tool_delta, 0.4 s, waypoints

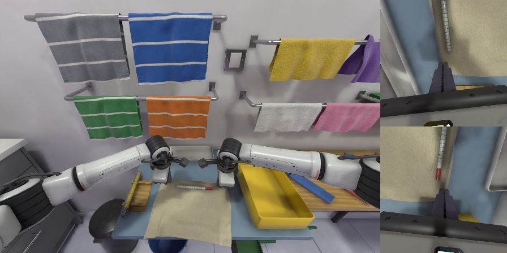R 129 540 398, 2 96 27, 7 -27 96, 2. L -97 539 415, 2 96 28, -8 28 -96, 2. Base. Head 0 32. Camera 572, 0 53 85, 100 0 0

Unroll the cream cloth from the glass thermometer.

R500491496478500500498 L500509495521500500499 B500500500 E503501
